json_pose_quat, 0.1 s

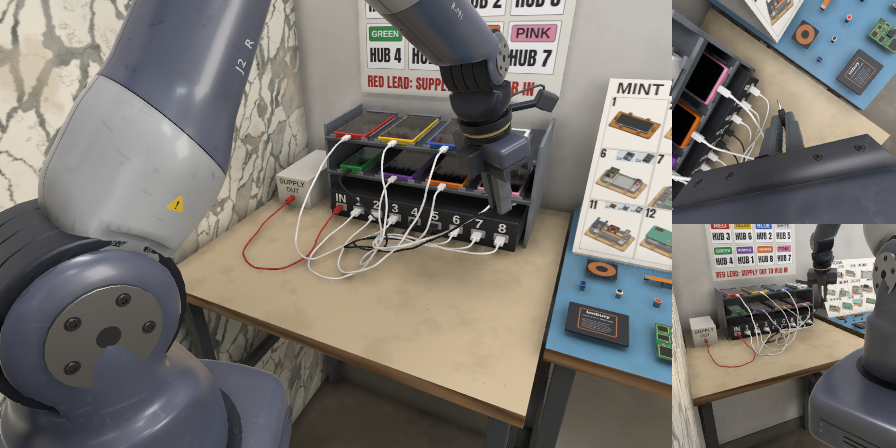R 463 -387 151, 13 -28 -95, -90 -44 1, 8. Base. Camera -161 -204 471, 87 10 -49, 7 -100 -7
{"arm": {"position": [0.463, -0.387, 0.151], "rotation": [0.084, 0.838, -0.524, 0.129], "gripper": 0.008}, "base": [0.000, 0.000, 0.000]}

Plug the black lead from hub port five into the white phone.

{"arm": {"position": [0.479, -0.386, 0.165], "rotation": [0.071, 0.879, -0.452, 0.136], "gripper": 0.000}}
